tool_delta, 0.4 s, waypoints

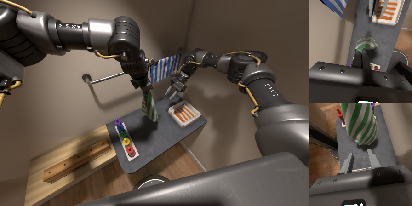R 99 494 496, -54 77 -34, -53 0 85, 40. L -45 355 409, 10 91 41, 51 31 -80, 2. Base. Head -11 49. Camera 772, 0 75 66, 100 0 0

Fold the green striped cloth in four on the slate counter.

R468502555499510500500 L500500500500500500499 B500500500
